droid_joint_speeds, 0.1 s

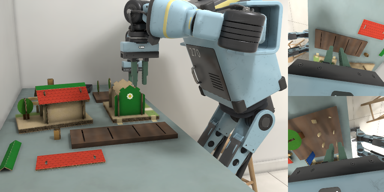R joints 97 72 -90 137 74 -83 -24, 334 -293 53, 0 0 -100, -100 0 0, 14. L joints 112 56 -79 113 93 -99 -32, 456 273 186, -1 0 -100, 100 1 -1, 20. Torso joints 430. Base. Camera 695 1144 361, -27 -93 -24, -96 28 1

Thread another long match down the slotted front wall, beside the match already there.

[0.00, 0.01, 0.00, 0.02, -0.01, 0.00, 0.01, 1.00, 0.00, 0.00, 0.00, 0.00, 0.00, 0.00, 0.00, 0.82, 0.000, 0.000, 0.000, 0.00]
